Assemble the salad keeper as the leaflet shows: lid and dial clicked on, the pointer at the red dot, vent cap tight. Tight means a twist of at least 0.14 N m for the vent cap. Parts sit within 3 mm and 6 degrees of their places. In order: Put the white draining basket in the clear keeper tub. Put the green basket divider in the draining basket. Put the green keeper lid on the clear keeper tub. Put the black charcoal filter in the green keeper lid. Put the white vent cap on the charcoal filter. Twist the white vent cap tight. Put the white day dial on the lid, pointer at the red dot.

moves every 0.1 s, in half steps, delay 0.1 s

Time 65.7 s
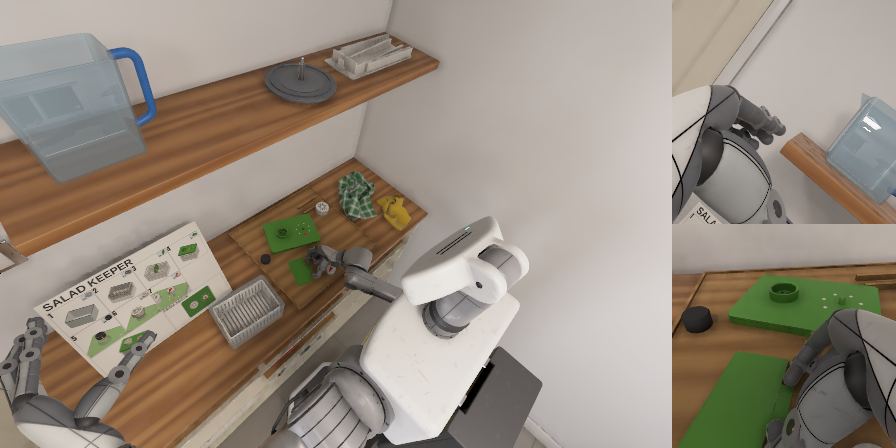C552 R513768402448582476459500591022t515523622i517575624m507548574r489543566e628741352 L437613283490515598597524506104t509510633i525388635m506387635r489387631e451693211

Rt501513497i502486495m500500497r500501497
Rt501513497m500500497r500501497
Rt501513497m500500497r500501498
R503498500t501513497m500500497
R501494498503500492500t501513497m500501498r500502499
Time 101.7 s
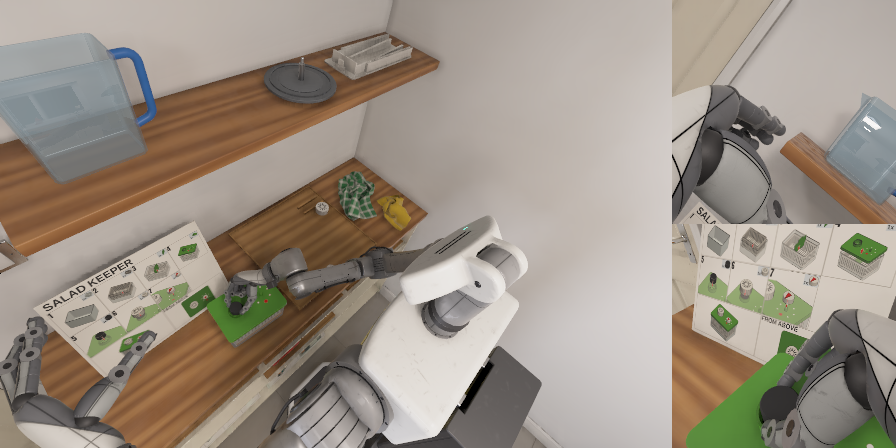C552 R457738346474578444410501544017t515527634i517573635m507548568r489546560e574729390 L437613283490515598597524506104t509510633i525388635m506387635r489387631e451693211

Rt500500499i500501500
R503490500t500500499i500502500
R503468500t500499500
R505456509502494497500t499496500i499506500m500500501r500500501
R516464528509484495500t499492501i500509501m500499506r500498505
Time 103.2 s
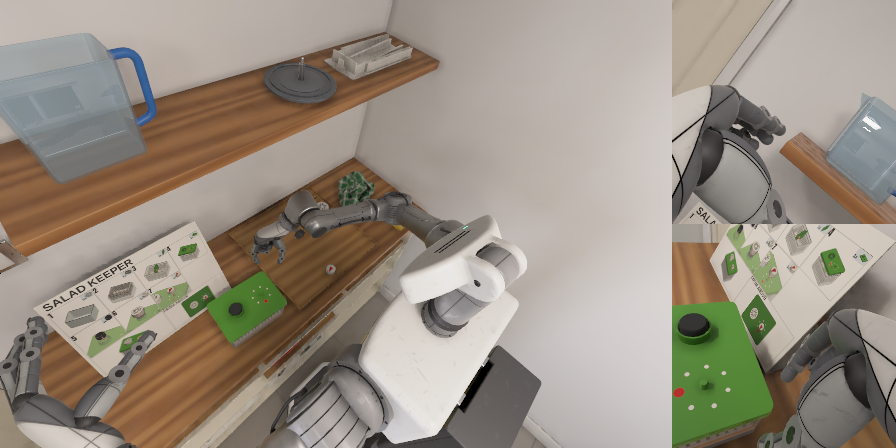C552 R477728383506594468400506499034t513516634i517586635m507547580r489543571e584696429 L437613283490515598597524506104t509510633i525388635m506387635r489387631e451693211

R553500594521472499500
R555502596520472500500
R556502594522472502500
R555502593520472503500
R555506593520472503500
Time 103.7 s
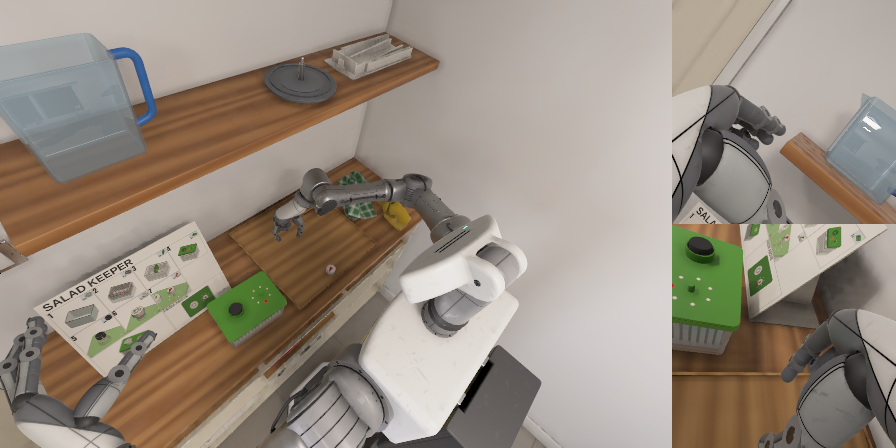C552 R493729412512599491405509472034t513516634i517586635m507547580r489543571e598683437 L437613283490515598597524506104t509510633i525388635m506387635r489387631e451693211

R556508591520472503500
R556508591521472506500
R556508591519472508500
R557512593519472508500
R557514593519472508500
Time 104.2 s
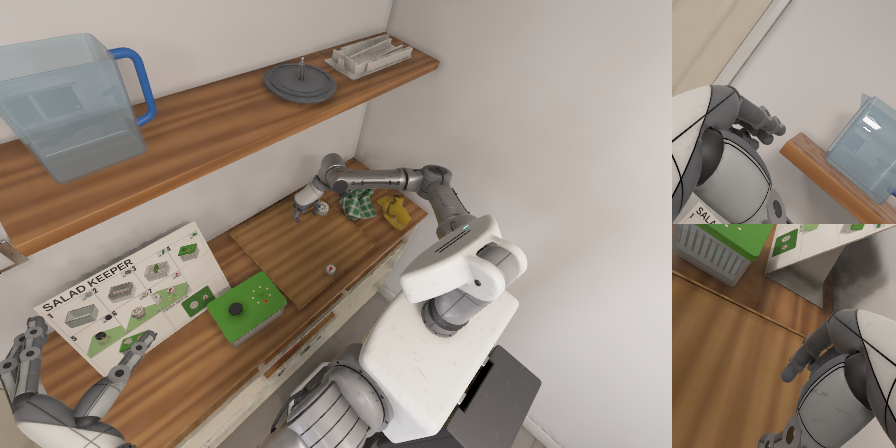C552 R507731438506599512415512449034t513516634i517586635m507547580r489543571e612674440 L437613283490515598597524506104t509510633i525388635m506387635r489387631e451693211

R557518593520470510500
R556520591519470512500
R554524587519470512500
R550528579519472512500
R543528566517476511500
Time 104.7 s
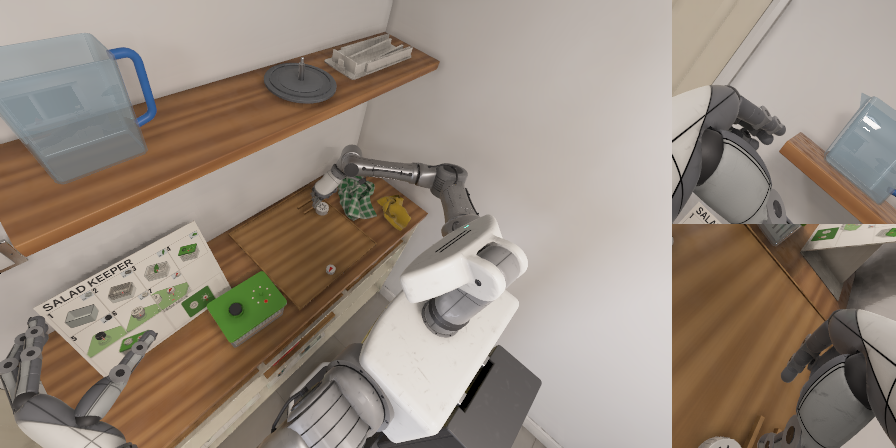C552 R521737463490595528430514430034t513516634i517586635m507547580r489543571e622671439 L437612283490515598597524506104t509510633i525388635m506387635r489387631e451693211

R530522543513482510500
R517516523508488506500
hold
hold
hold
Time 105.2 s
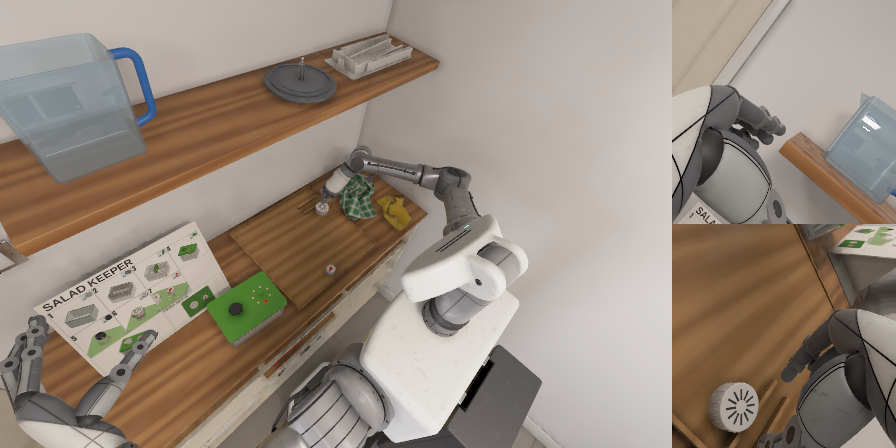C552 R527742475479591535440516422034t513516634i517586635m507547580r489543571e625673437 L438612283490516598597524506104t509510633i525388635m506387635r489387631e451693211

hold
hold
R503498500
Rt500497500i500504501m500500504
Rt498489501i503511502m499504523
Rt497481500i505520501m498528546
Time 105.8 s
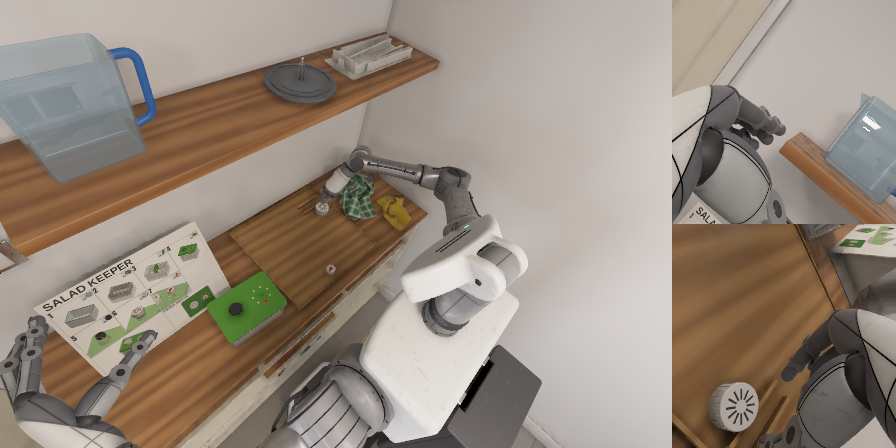C552 R527742475479591535440516422035t513516634i517587636m507547581r489543571e625673437 L437612283490516598597524506104t509510633i525388635m506387635r489387631e451693211

Rt497479499i507518500m499554548
Rt498485498i506514498m500558530
Rm502535508
Ri502504499m502517500
hold
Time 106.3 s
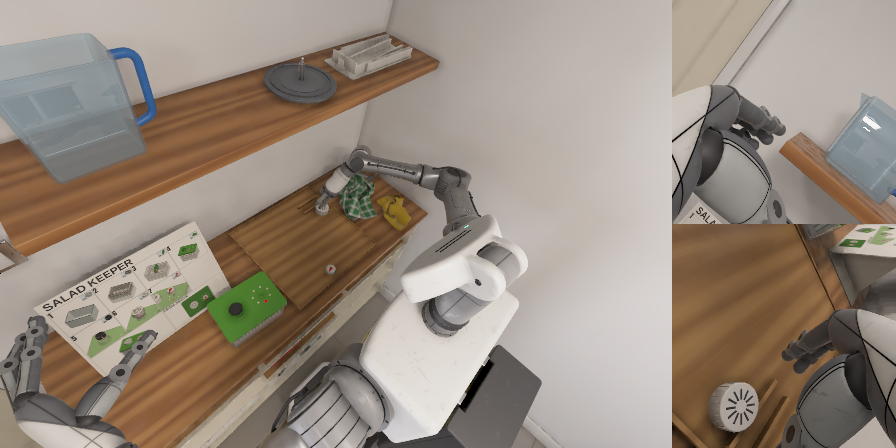C552 R527742475479591535440516422102t509491633i525611635m506607636r489543571e625673437 L437612283490515598597524506104t509510633i525388635m506387635r489387631e451693211

R501498498498500499500t500503501i500498501m500498500
R499502502494500495500t501507501i500494501m500491500
R494506505488500493500t502510500i500491500m500489499
R488514509480500490500t502510500i500490500m500490500
R485522509475500486500t501508499i500491499m500496500
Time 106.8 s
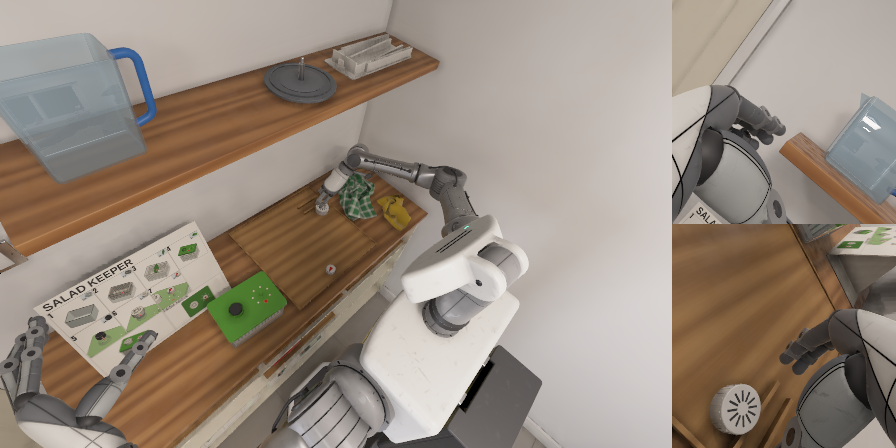C552 R526743475483594529441513421087t510500634i525604636m507601635r489543571e621674438 L438612283490515598597524506104t509510633i525388635m506387635r489387631e451693211

R485532509472500484500t500502500i500497500m500496500
R488540509473500482500t500501500i500501500m500499500
R489544507475500483500t500506500i500499500m500496500r500500499
R492544504478500486500t500501500i500499500m500499500r500501500
R497542500487500490500t500502500m500499500r500501500
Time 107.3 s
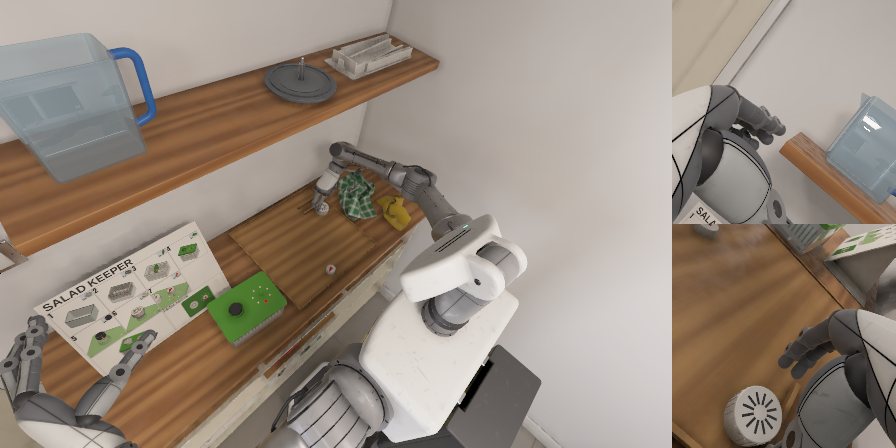C552 R523754477497600504442501419074t511507634i525598635m507596635r489543571e598679439 L437612283490516598597524506104t509510633i525388635m506387635r489387631e451693211

R501536498496500495500t500498500i500499500m500501500r500500501
R504532498
R504528498
R503516500
R503504500
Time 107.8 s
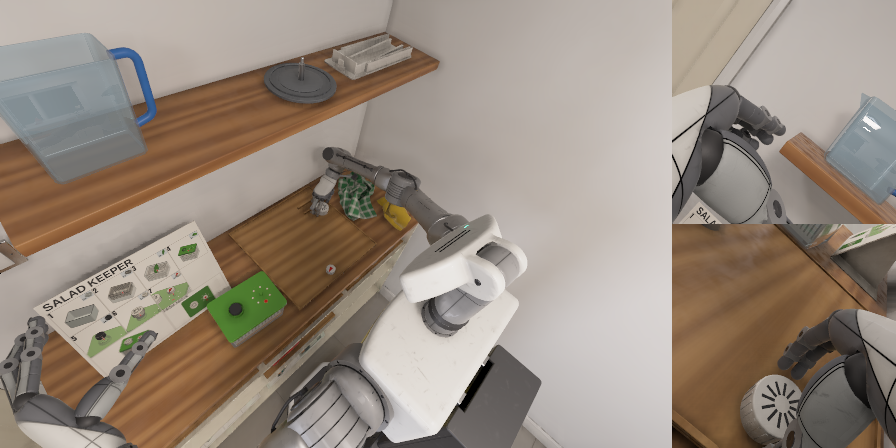C552 R523763477500600500442499418074t511506634i525597635m507596635r489543572e585683436 L437612283490515598597524506104t509510633i525388635m506387635r489387631e451693211

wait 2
R502498497500500500500
hold
R501496498t501503500i500497500m500496500
Rt501507500i500493500m500493500
Rt502510500i500490500m500490500
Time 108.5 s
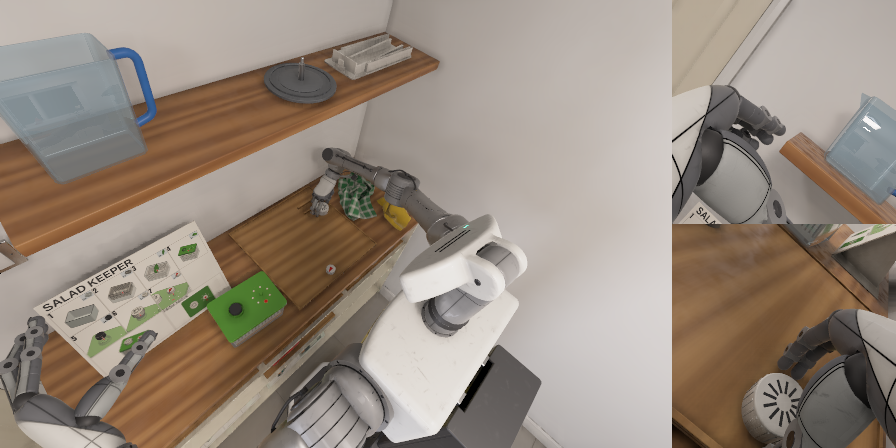C552 R523763477500600500442500418073t511506634i525596635m507596635r489543572e584683436 L437612283490515598597524506104t509510633i525388635m506387635r489387631e451693211

Rt502511500i500489500m500490500
Rt502511500i500489500m500489500
Rt502510500i500489500m500489500
Rt500504500i500499500m500498500r500500499
Rt501516498i499495499m500495498r500500497
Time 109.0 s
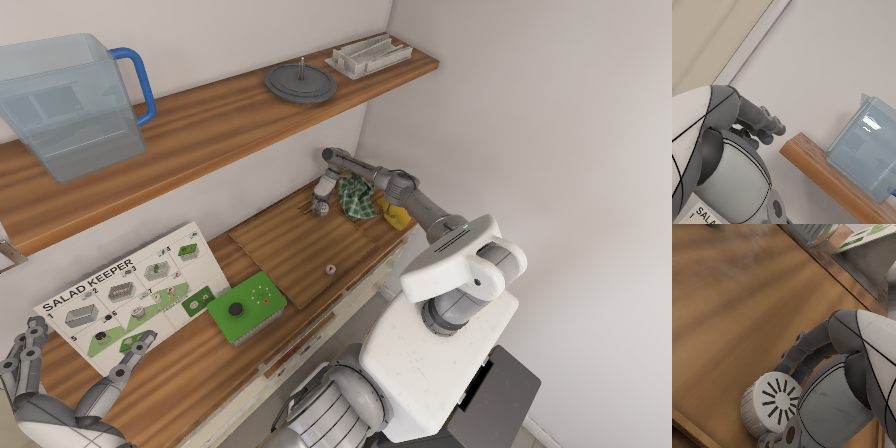C552 R523763477500600500442500418051t513516634i525584636m507583636r489543572e584683436 L437612283490515598597524506104t509510633i525388635m506387635r489387631e451693211

Rt502528494i499491498m500491496
Rt502529494i499487498m499488496r500500497
Rt503530493i499484497m499484496r500500497
Rt502529493i498483497r500500497
Rt502529493r500500497
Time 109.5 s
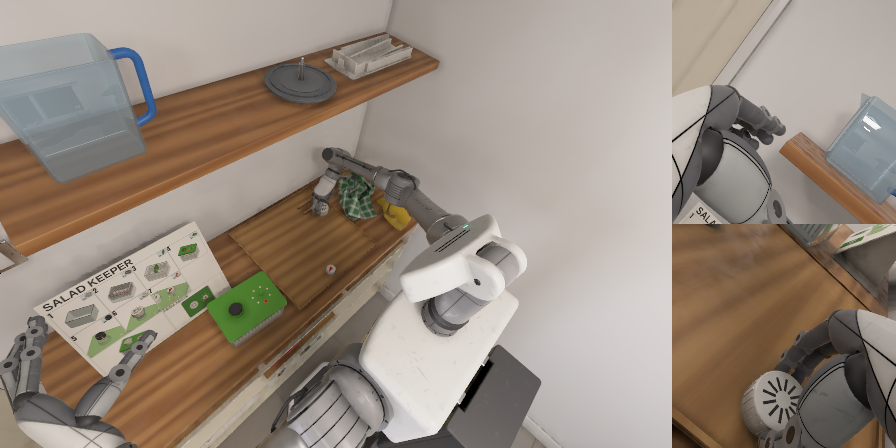C552 R523763477500600500442500418049t513518634i526584636m507584635r489544568e584683436 L437613283490515598597524506104t509510633i525388635m506387635r489387631e451693211

Rt502530493i498484497r500501497
Rt502530493r500501497
Rt502530493r500501497
Rt502530493r500501497
Rt502530493
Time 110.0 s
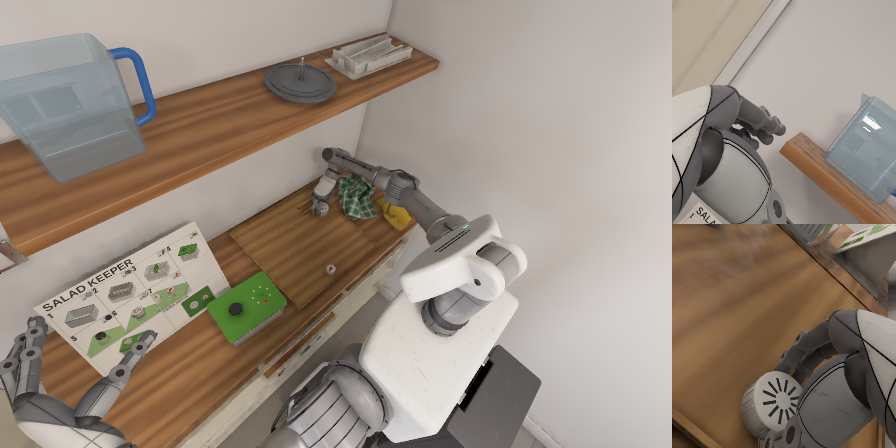C552 R523763477500600500442500418049t513518634i525583635m506583635r489545563e584683436 L437612283490515598597524506104t509510633i525388635m506387635r489387631e451693211

R502498497t502530493r500501499
Rt502530493r500501499
Rt502530493
Rt502530493
R504494498t502530493
R504476498t502530493
R501454496t502530493m500485496e522476514
